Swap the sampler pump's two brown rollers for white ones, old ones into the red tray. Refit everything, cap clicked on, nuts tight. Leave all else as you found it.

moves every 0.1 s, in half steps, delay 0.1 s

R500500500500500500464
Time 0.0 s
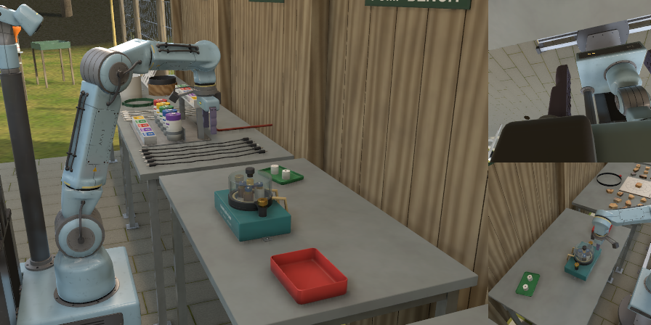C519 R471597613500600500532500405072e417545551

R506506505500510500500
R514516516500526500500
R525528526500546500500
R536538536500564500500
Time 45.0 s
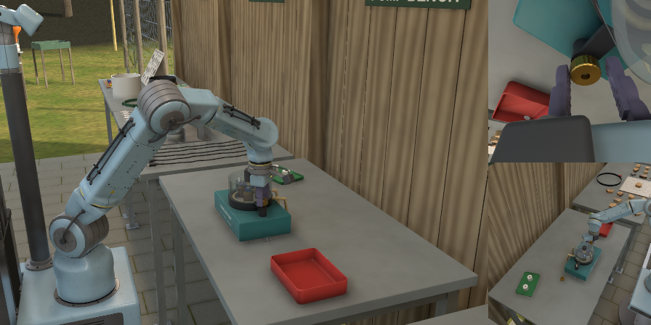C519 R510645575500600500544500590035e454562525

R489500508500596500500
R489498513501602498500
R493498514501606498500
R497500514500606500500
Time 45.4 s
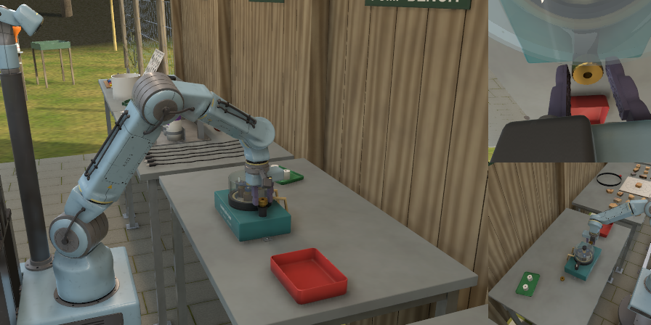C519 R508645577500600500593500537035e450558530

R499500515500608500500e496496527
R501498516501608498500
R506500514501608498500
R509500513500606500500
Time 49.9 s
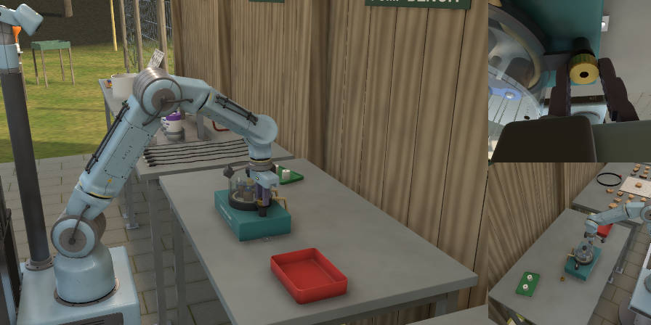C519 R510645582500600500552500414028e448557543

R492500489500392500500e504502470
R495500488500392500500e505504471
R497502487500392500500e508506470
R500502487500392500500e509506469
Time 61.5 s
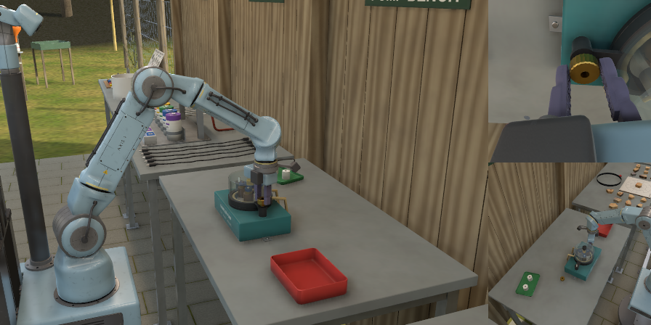C519 R514644576500600500440500580029e442556560

hold
hold
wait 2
R504500502500468500500
R507500504500434500500
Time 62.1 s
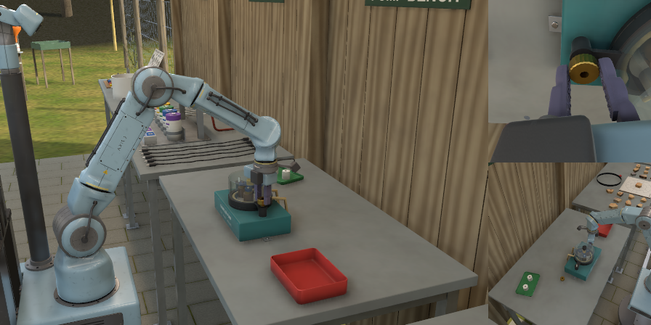C519 R514644576500600500440500580029e442556560

R507500508500410500500e514502476
R506500510500396500500
R504500511500388500500
R503500513500386500500
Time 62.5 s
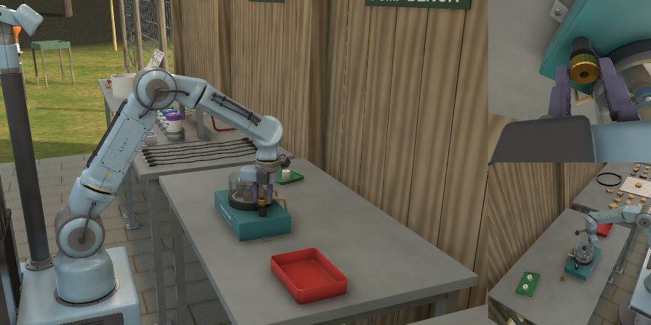C519 R515644578500600500405500531029e444557556

R498500513500386500500
R496500512500388500500
R493500510500388500500
R492500507500390500500
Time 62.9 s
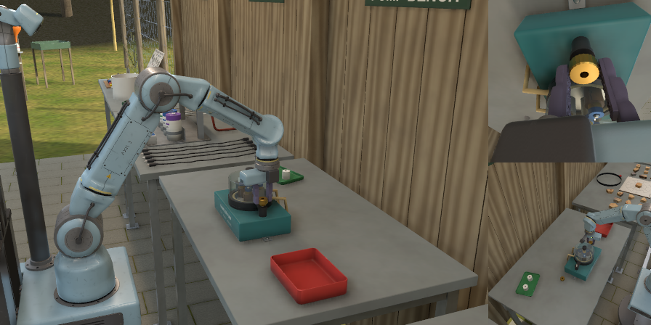C519 R515644581500600500414500448029e446557552

R488500505498388499500
R487500503498386499500e505498471
R487500500500386500500
R487500498500388500500
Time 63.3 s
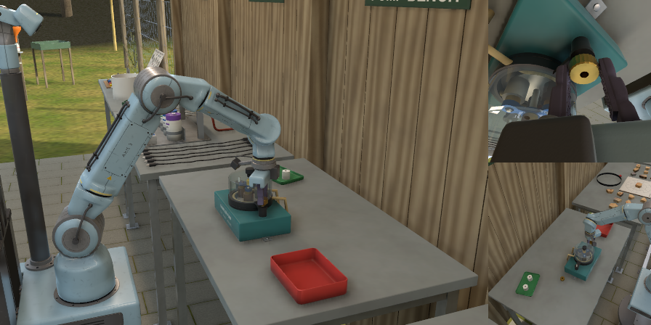C519 R512644582500600500482500402029e447557547

R487500494500390500500
R488500492500392500500
R489502490498392499500
R493502487497392501500
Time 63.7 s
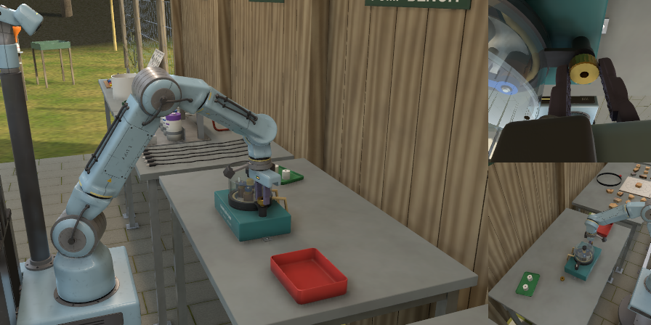C519 R509644582500600500560500420029e447556541

R496502487499392502500
R498502486500392500500e508508466
R500502487500394500500e512510463
R503502486499394502500
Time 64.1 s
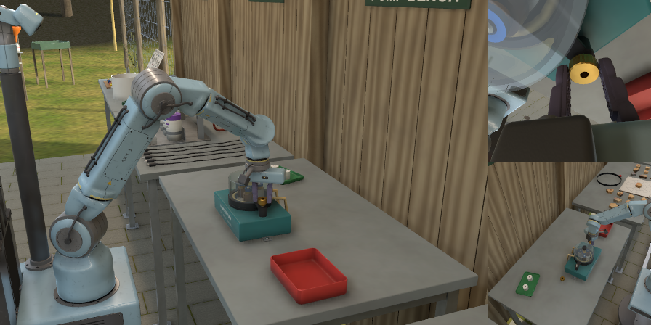C519 R508644579500600500599500489029e449557535

R504502487499392502500
R508502488499394502500
R510502489499396502500
R509502491499406502500
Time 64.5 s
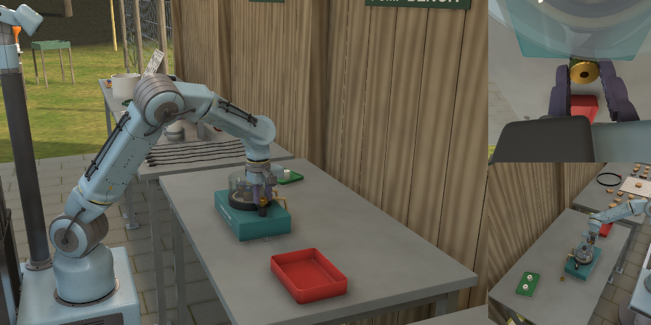C519 R509644576501600500577500564029e451559529

R507502495499430502500
R506502496499454502510
R503502499499478502507
R500502500
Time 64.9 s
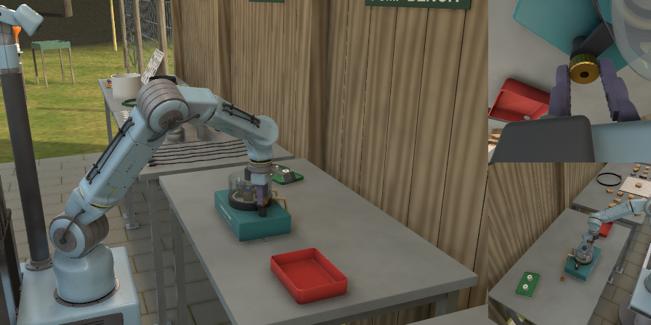C519 R511644575501600500532500595032e454562525

hold
hold
hold
R496500500500532500500
R489500499500564500500e487490507
